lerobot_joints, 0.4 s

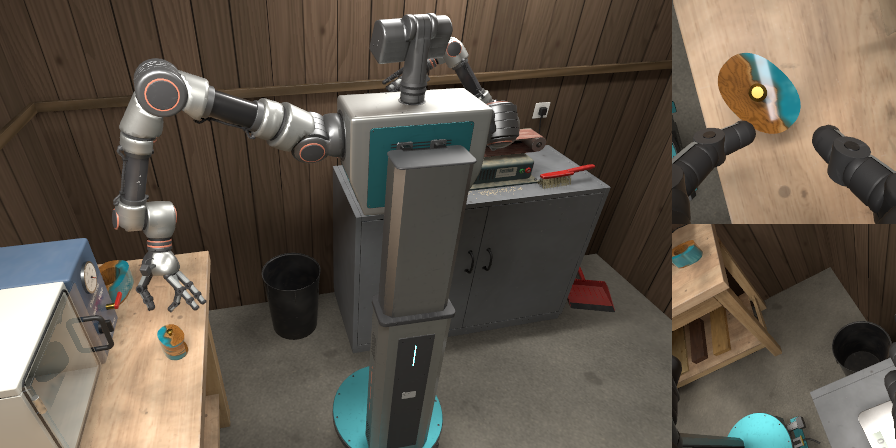R joints 57 31 -22 117 98 -89 95, 552 -96 1360, 5 84 -54, 93 -23 -27, 126, tips 0 -75 145, 23 74 147, 0 74 147, -23 74 147. L joints 21 125 -112 104 -78 25 45, -93 684 1029, -41 11 -91, 28 96 -1, 35, tips 0 27 145, 23 -102 129, 0 -26 147, -23 -102 129. Torso joints 875. Base. Camera -1003 383 1852, 82 -15 -56, -18 -98 0
{"right_j1.pos": 56.5, "right_j2.pos": 30.8, "right_j3.pos": -22.2, "right_j4.pos": 117.1, "right_j5.pos": 98.3, "right_j6.pos": -89.3, "right_j7.pos": 94.9, "right_grip.pos": 100, "right_thumb_x.pos": 0.0, "right_thumb_y.pos": -75.3, "right_thumb_z.pos": 145.1, "right_index_x.pos": 23.0, "right_index_y.pos": 73.6, "right_index_z.pos": 146.7, "right_middle_x.pos": 0.0, "right_middle_y.pos": 73.6, "right_middle_z.pos": 146.7, "right_ring_x.pos": -23.0, "right_ring_y.pos": 73.6, "right_ring_z.pos": 146.7, "left_j1.pos": 21.0, "left_j2.pos": 124.8, "left_j3.pos": -112.2, "left_j4.pos": 104.4, "left_j5.pos": -78.5, "left_j6.pos": 24.8, "left_j7.pos": 45.4, "left_grip.pos": 28, "left_thumb_x.pos": 0.0, "left_thumb_y.pos": 27.2, "left_thumb_z.pos": 145.0, "left_index_x.pos": 23.0, "left_index_y.pos": -102.4, "left_index_z.pos": 129.2, "left_middle_x.pos": 0.0, "left_middle_y.pos": -25.5, "left_middle_z.pos": 146.5, "left_ring_x.pos": -23.0, "left_ring_y.pos": -102.2, "left_ring_z.pos": 129.3, "t1.pos": 874.6, "forward.pos": 0.0, "left.pos": 0.0, "turn_left.pos": 0.0}

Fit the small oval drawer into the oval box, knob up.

{"right_j1.pos": 56.6, "right_j2.pos": 30.7, "right_j3.pos": -22.4, "right_j4.pos": 116.8, "right_j5.pos": 98.2, "right_j6.pos": -89.3, "right_j7.pos": 94.7, "right_grip.pos": 100, "right_thumb_x.pos": 0.0, "right_thumb_y.pos": -75.3, "right_thumb_z.pos": 145.1, "right_index_x.pos": 23.0, "right_index_y.pos": 73.6, "right_index_z.pos": 146.8, "right_middle_x.pos": 0.0, "right_middle_y.pos": 73.6, "right_middle_z.pos": 146.8, "right_ring_x.pos": -23.0, "right_ring_y.pos": 73.6, "right_ring_z.pos": 146.8, "left_j1.pos": 31.0, "left_j2.pos": 121.1, "left_j3.pos": -125.6, "left_j4.pos": 99.7, "left_j5.pos": -71.2, "left_j6.pos": 21.0, "left_j7.pos": 44.2, "left_grip.pos": 28, "left_thumb_x.pos": 0.0, "left_thumb_y.pos": 27.8, "left_thumb_z.pos": 144.8, "left_index_x.pos": 23.0, "left_index_y.pos": -102.5, "left_index_z.pos": 129.5, "left_middle_x.pos": 0.0, "left_middle_y.pos": -25.9, "left_middle_z.pos": 146.5, "left_ring_x.pos": -23.0, "left_ring_y.pos": -102.0, "left_ring_z.pos": 129.7, "t1.pos": 874.7, "forward.pos": 0.1, "left.pos": 0.0, "turn_left.pos": 0.0}
